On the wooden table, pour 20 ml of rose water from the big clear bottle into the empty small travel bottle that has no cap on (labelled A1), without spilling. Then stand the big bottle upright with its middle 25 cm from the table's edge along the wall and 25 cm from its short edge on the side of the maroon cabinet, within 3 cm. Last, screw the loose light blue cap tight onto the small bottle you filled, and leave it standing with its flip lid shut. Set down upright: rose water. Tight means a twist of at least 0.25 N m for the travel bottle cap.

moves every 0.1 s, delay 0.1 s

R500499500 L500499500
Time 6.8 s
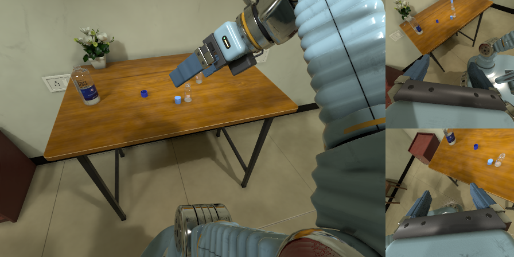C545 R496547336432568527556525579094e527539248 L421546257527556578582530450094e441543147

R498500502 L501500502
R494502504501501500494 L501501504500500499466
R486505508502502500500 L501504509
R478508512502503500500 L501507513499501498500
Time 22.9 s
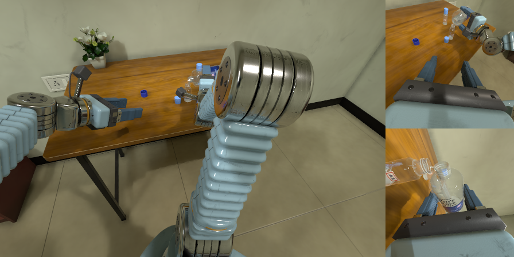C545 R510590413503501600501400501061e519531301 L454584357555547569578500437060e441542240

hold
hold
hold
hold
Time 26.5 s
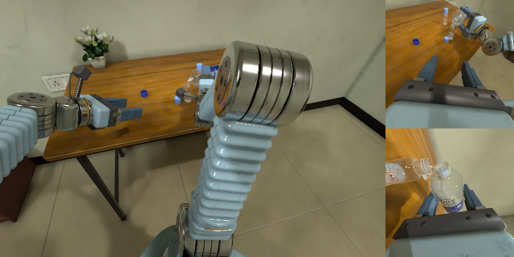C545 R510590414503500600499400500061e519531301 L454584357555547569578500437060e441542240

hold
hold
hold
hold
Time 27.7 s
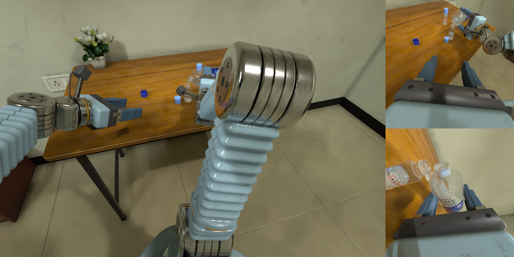C545 R510592414502505600510401505061e519531300 L454584357555547569578500437060e441542240

R500498498499500502500
hold
hold
hold
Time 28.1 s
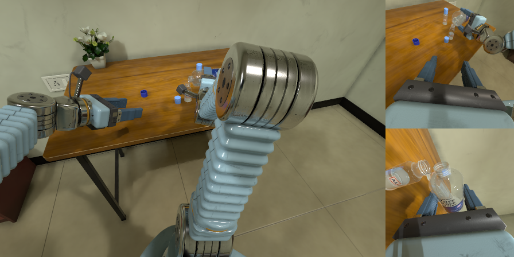C545 R510592413502506600512401506061e519530300 L454584357555547569578500437060e441542240

hold
hold
hold
hold
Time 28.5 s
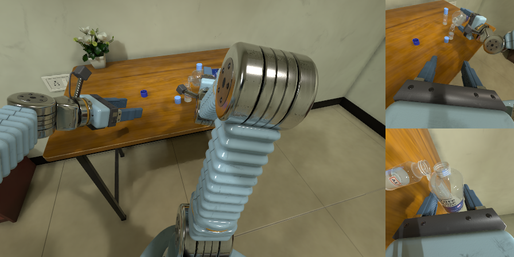C545 R510592413502506600512401506061e519530300 L454584357555547569578500437060e441542240

hold
hold
R501497500500500502500
R501496500499500504500
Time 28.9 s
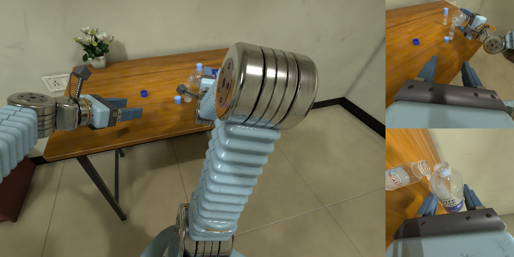C545 R510592413502506600513401506061e519530299 L454584357555547569578500437060e441542240

R502493500497500507500
R502492499495500510500
R503489499494500514500
R503488500493500516500
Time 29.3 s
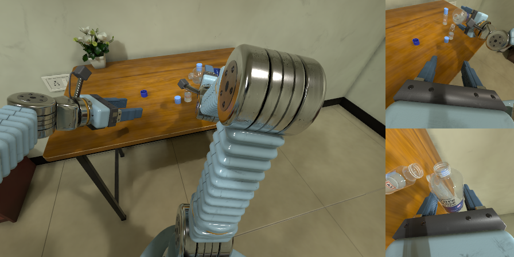C545 R510590414501513599525404512061e520530295 L454584357555547569578500437060e441542240

R504484501493500517500
R504482501492500517500
R506480500492500518500
R506477500492500519500
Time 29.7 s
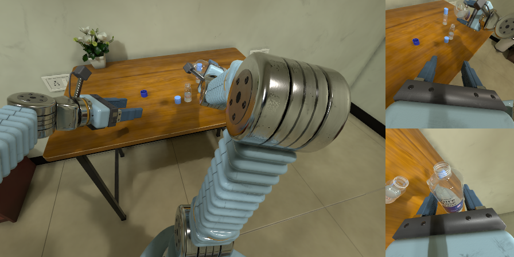C545 R512584415497523597547415522061e523530289 L454584357555547569578500437060e441542240

R506476501492500519500
R505476502492500519500
R500478502492499518500
R492481503492499517500
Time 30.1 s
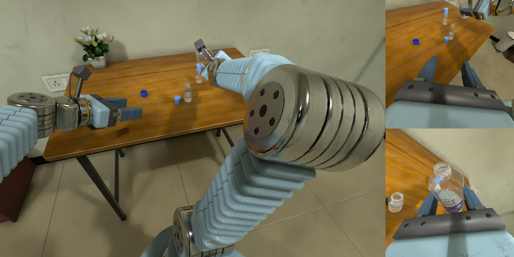C545 R514576416489533594567433531061e528531285 L454584357555547569578500437060e441542240

R478485506493497515500
R464490508493496513500
R450496510493494511500
R442499511493494510500
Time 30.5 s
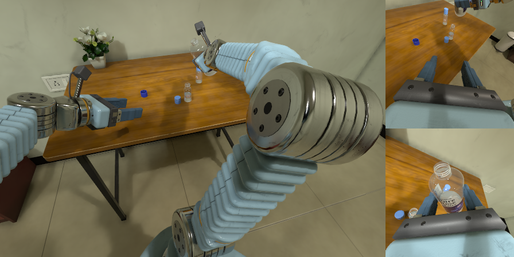C545 R501573419478540589576450541061e527531289 L454584357555547569578500437060e441542240

R438500511494493509500
R437499512494493509500
R437499511494492510500
R437499511494493510500
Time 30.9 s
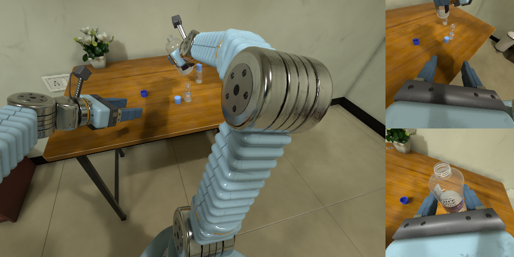C545 R477573424465544582577464552061e520531300 L454584357555547569578500437060e441542240

R437499511494493510500
R437498511494493509500
R437498511494492509500
R437498511494492510500
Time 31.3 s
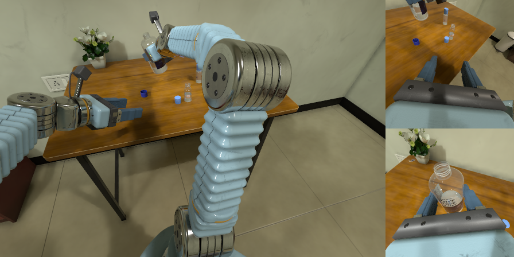C545 R453574429452547574575479562061e515534313 L454584357555547569578500437060e441541240

R437498511494493510500
R439499510494493510500e478516536
R444502509495494509500
R453506507497495507500
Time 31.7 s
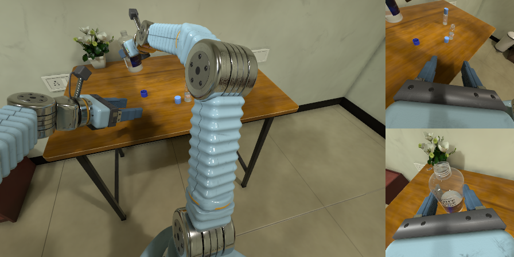C545 R430575433439546565571494570061e507539326 L454584357555547569578500437060e441541240

R469514505498497505500
R482520502499498503500
R493526500 L501498498
R498527499500499500500
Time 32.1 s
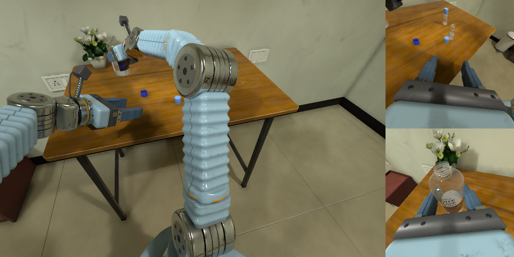C545 R421583435435544562569499572061e504543333 L454584357555547569578500437060e441541239

R500524499
R501519499
R500513498
R500508498
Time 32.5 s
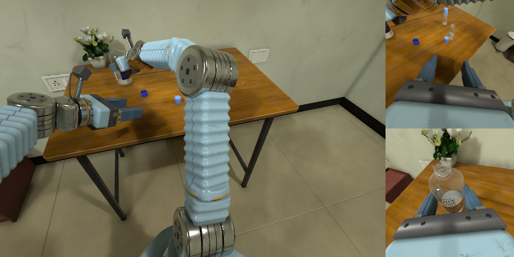C545 R421592435435545562569499573061e505545335 L454584356555547569578500437060e441541239

R500503499
R501501499500500501527
hold
hold
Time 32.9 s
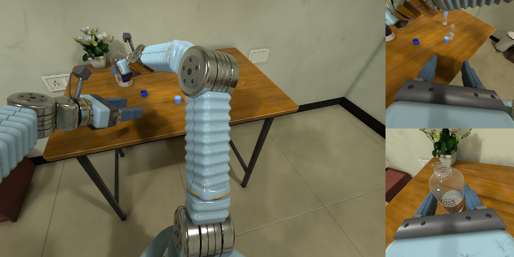C545 R421593434435544561569500573078e506546336 L454584356555547569578500437060e441541239

hold
hold
R500498499
hold
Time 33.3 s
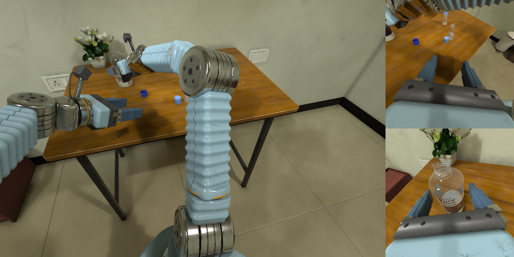C545 R421593434435544561568500573088e506546336 L454584357555547569578500437060e441541239

hold
R503496496
R507493493
R513487487
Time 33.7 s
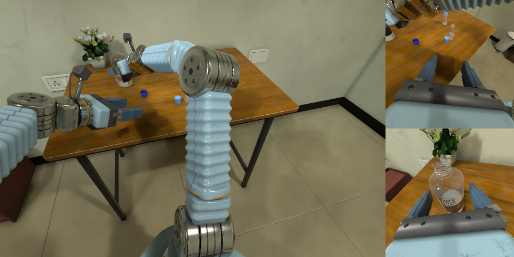C545 R422593433435544561568500573088e507545335 L454584357555547569578500437060e441541239

R518484483500500499500
R524482478500498497500
R527484476499495495460
R530490477499490490460 L502499501
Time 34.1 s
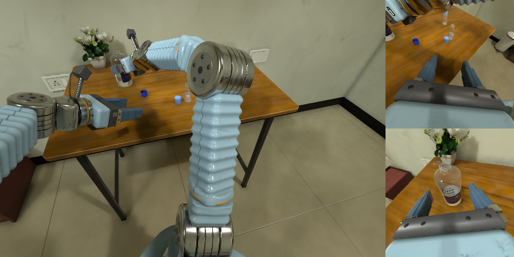C545 R430587426435546560567498574084e512540326 L454584356555547569578500437060e441541240

R529496478498486486462 L505500503501498500500
R530502480498482482500 L510501506502496499500
R531506481497479479500 L514502508502494499500
R533509482497478478500 L519504512503493499500
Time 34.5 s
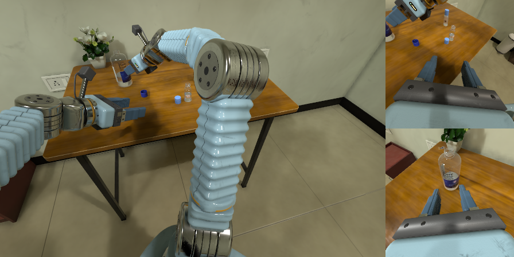C545 R441588419435562545547487587046e514537321 L457585359553545572580500441060e443541240

R534508482497478477500 L523505515504491498500
R535508482497478477500 L526506517505489498500
R535507483497478477500 L528506518505488498500
R535508483497478477500 L529507519506488498500
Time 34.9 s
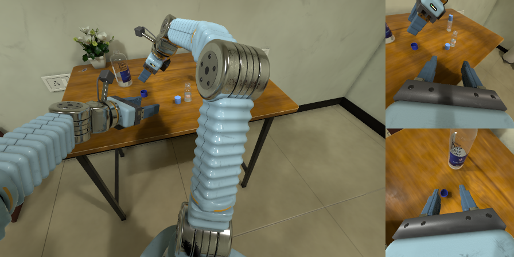C545 R454591412446580525516481597046e514538323 L467588366544540581588501452060e447542242

R535507483497478477500 L529507519506488497500e514506511
R535507483497478477500 L528507519505487498500
R535506484497478477500 L529508518505487498500
R536506484497478477500 L527508517505488498500
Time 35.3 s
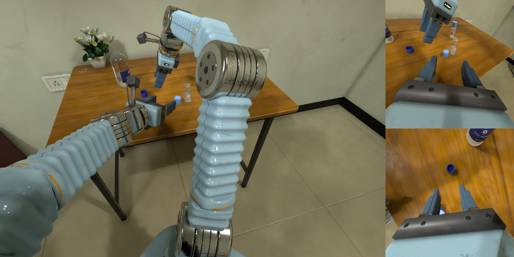C545 R467594406467594509482484597046e514539325 L478592374531533589594501467060e455545246

R535506485497478478500 L524506516505489498500
R533504486498480480500 L521503514505491499500
R528503488498483482500 L517501511504492499500
R521502491498488486500 L512499507503494499500
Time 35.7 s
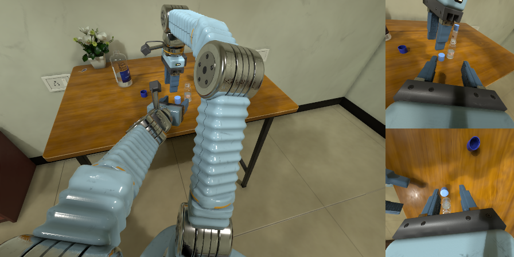C545 R479597401492600501454495589046e513539325 L485595379520528594598500479060e473550249

R514501494499492491500 L508499505
R507500497 L504498502502498500500
R503498498500498498500
hold
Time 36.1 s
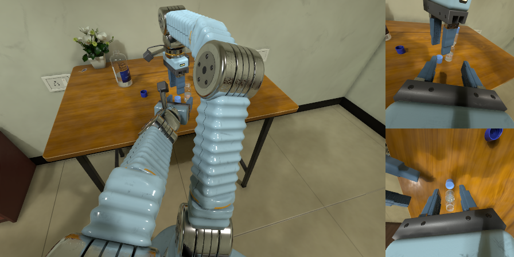C545 R483597400500600500447500585046e513539325 L488595381517526595598500482060e478552249

L500498499500500500500
hold
hold
hold
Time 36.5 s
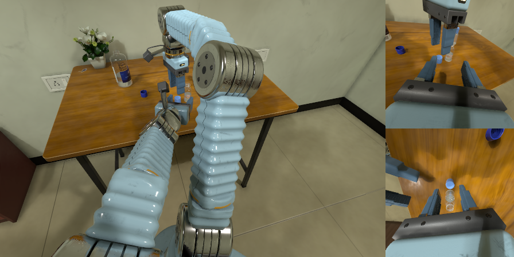C545 R483597400500600500447500585046e513539325 L488595381517526595598500482060e478552249

R501501499
R500504499
R500509499
R500513499
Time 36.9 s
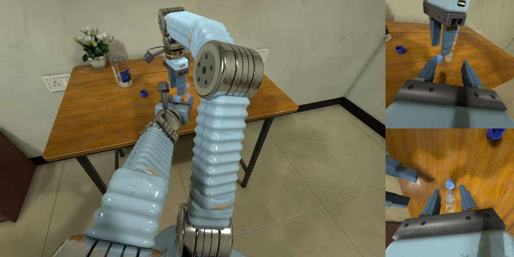C545 R483599400500600500447500585046e513539325 L488595381517526595598500482060e478552249

R501516499
R500517499e504503504
R500516499
R500514499
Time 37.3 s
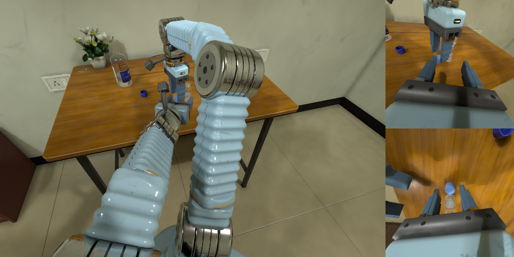C545 R483607400500600500447500585046e514540326 L488595381517526595598500482060e478552249

R500510499
R500508499
R500505499
R500503499
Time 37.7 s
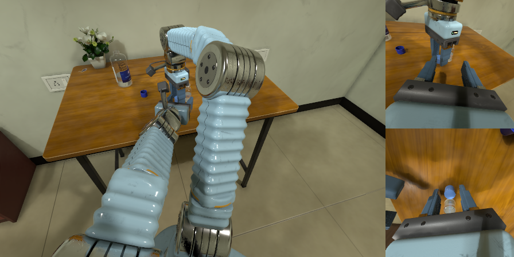C545 R483611400500600500447500585046e514540327 L488595381517526595598500482060e478552249

hold
hold
hold
R500498499500500500460
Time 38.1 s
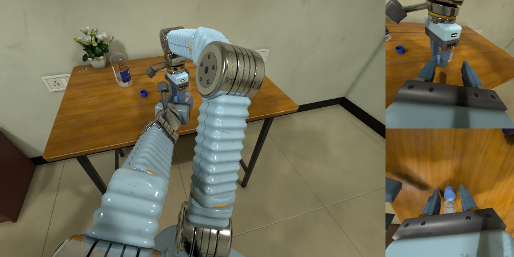C545 R483611400500600500447500585046e514540327 L488595381517526595598500482060e478552249

R500498499500500500460
R500498499500500500460
R501498499500500500468
hold
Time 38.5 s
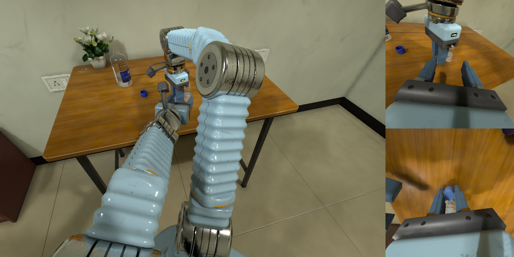C545 R483611400500600500447500585025e514540327 L488595381517526595598500482060e478552249

hold
R500498499
hold
hold
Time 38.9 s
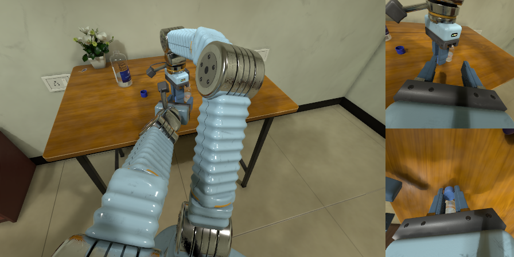C545 R483611400500600500447500585025e514540327 L488595381517526595598500482060e478552249

R500494499
R500488499500498500500
R500476499500491500500
R500465499500482500500
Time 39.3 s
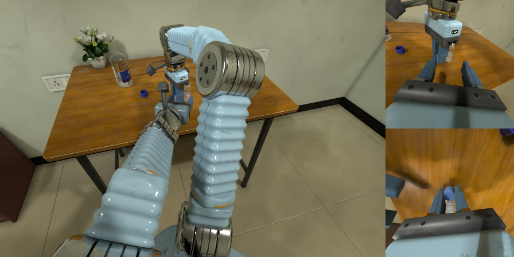C545 R483607400500600499444501583025e514540327 L488595381517526595598500482060e478552249

R500453499501470500500
R501445499500460500500
R501444499500453500500
R502449499500449500500
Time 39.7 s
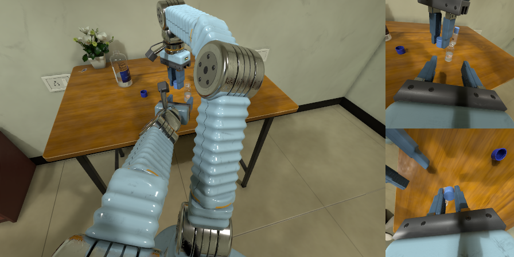C545 R483588400500600500412500547025e513540326 L488594381517526595598500482060e478552249

R503460500500446500500
R505471500500445500500
R505482501500444499500
R506486501500444499500e502507509
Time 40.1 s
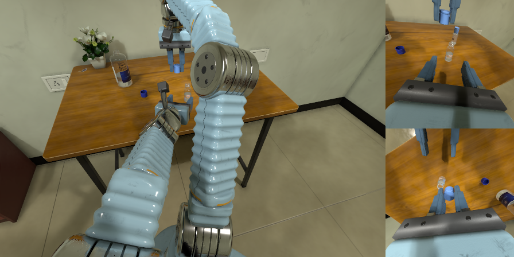C545 R484576400500600500403500476025e512541329 L488595381517526595598500482060e478552249

R506489501500444499500
R507490501500443500500 L500499500
R507491501500443500500 L500499501
R507493502500443500500 L501501504
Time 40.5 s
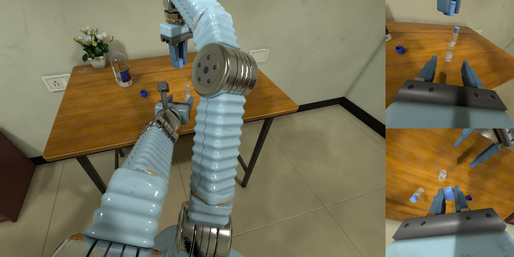C545 R486573401500600500445500416025e513543331 L488595381517526595598500482060e478552250

R507499502500443500500 L503504511
R506505501500443500500 L504506519
R506510501501444500500 L505509526
R506514500501444500500 L506511530
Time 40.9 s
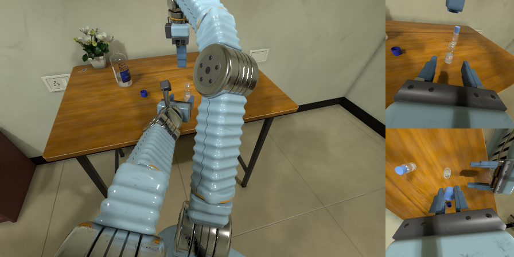C545 R489575402500600500517500402025e514543331 L489597388517526595598500482060e477558256

R507516500501443500500e511499497 L507512532
R507516501500444500500e510501499 L507512531
R507516501500446500500 L506510527
R505515501500450500500 L505507523
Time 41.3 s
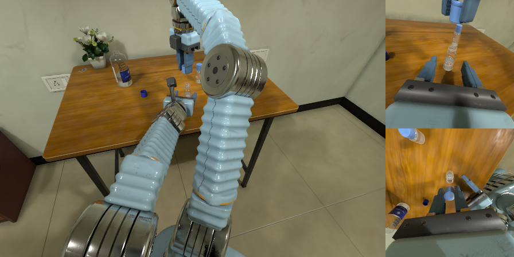C545 R491582403500600500580500440025e517543330 L491603400517527595598500482060e471570266

R504514500500459500500 L504504517
R503512500500469500500 L502502513
R502509499500482500500 L501500508
R501504499501492501500 L501499504
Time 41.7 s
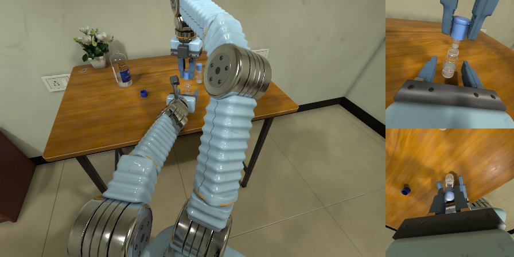C545 R492587403500600500598500479025e518542329 L492605406517526595598500482060e466580272

R501501499 L501498501
L501499499
hold
hold
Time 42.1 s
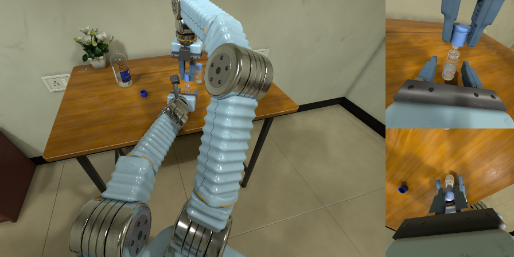C545 R493588404499600500598501481025e519542328 L492605407517526595598500482060e466581273

hold
hold
hold
L501498498
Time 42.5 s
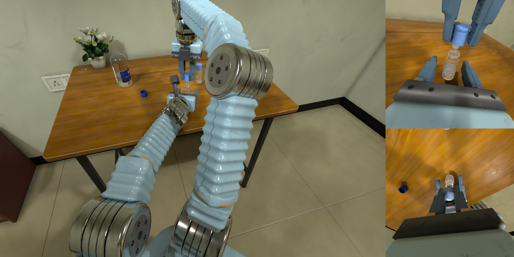C545 R493588404499600500598501481025e519542328 L492605407517526595598500482060e466581273

hold
hold
hold
L500498498500500500460
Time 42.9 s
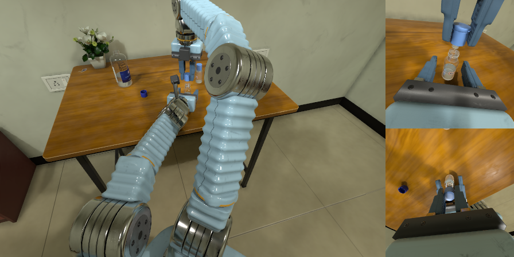C545 R493588404499600500598501481025e519542328 L493605407517526595598500482060e466581273

L500498498500500500460
L500498498500500500460
L500499498500500500460
L500499498500500500471
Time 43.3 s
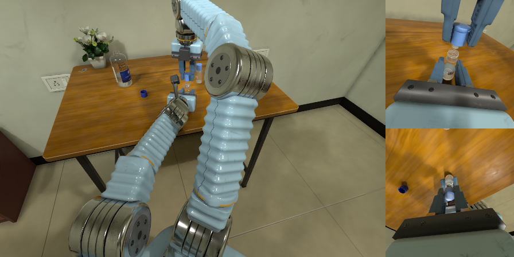C545 R493588404499600500598501481025e519542328 L493605407517526595598500482028e466581273

hold
hold
hold
hold
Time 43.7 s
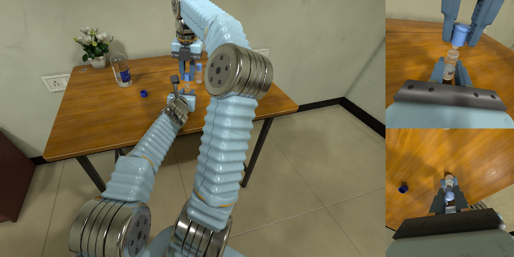C545 R493588404499600500598501481025e519542328 L493605407517526595598500482028e466581273

hold
R500500498
R500501499
R500503499
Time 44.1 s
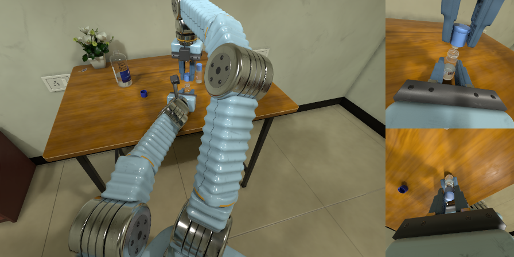C545 R493589403499600500598501481025e518542328 L493605407517526595598500482028e466581273

R500504499
R500504499
R500504499
R500504499
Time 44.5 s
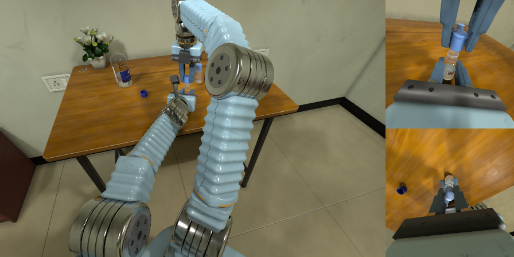C545 R492591404499600500598501481025e519542328 L493605407517526595598500482028e466581273

R500504499
R500504499
R500504499
R500504498
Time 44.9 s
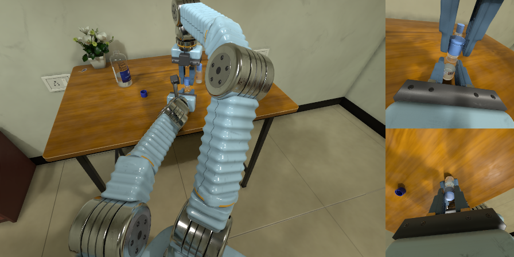C545 R492593404499600500598501481025e519542328 L493605407517526595598500482028e466581273

R500504498
R500503499
R500503499
hold
